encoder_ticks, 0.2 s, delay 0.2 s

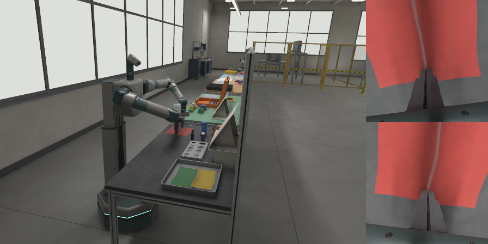R joints 69 -12 -94 90 -110 90 14, 413 218 14, -1 0 -100, 100 -3 -1, 2. L joints 94 76 -123 124 -106 66 -40, 421 434 14, 0 0 -100, -100 3 0, 2. Torso joints 734. Base. Camera 980 -2044 832, -21 93 -29, 97 23 3
2837,1915,980,3076,796,3075,2210,2,3117,2909,653,3455,838,2798,1590,2,734,0,0,2048

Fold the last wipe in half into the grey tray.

2867,1915,1008,3101,824,3103,2226,1,3157,2931,682,3478,885,2853,1567,1,734,0,0,2048
